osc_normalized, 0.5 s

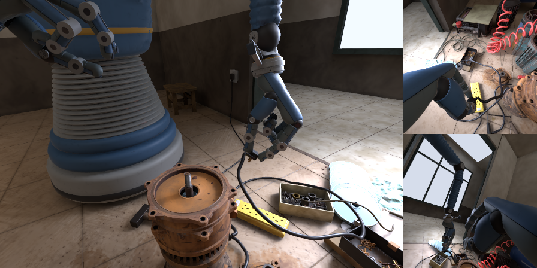R 479 -29 533, 16 70 -69, 45 57 69, 30, tips 26 47 198, 41 102 200, 11 103 199, -18 65 106. L 583 326 249, -20 -44 -87, -70 -55 44, 8, tips 27 -51 198, 29 -96 200, 11 -72 101, -19 -69 90. Camera 974 -58 546, -81 42 -41, 48 87 -6

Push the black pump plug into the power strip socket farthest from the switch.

[0.000, -0.004, 0.000, 0.000, 0.000, -0.001, 0.61, 0.000, 0.000, 0.000, 0.000, 0.000, 0.000, 0.000, 0.000, 0.000, 0.000, 0.000, 0.000, 0.215, 0.051, -0.389, 0.434, -0.282, -0.226, 1.00, 0.000, 0.000, 0.000, 0.000, 0.000, 0.000, 0.000, 0.000, 0.000, 0.000, 0.000, 0.000]
